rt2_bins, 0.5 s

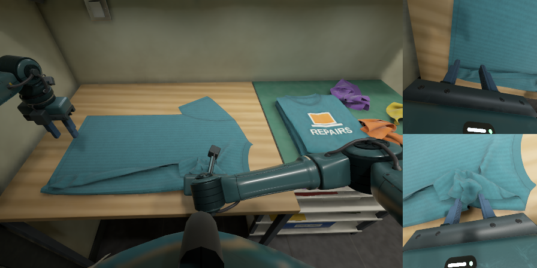R 427 -13 838, 62 0 -78, 1 -100 1, 40. L 530 414 931, 0 0 -100, 2 -100 0, 45. Base. Head 0 46. Camera 110 0 1362, 70 0 -72, 0 -100 0

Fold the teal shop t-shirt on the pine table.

0 128 128 128 128 128 128 192 128 128 128 128 128 128 152 128 128 128 128 128
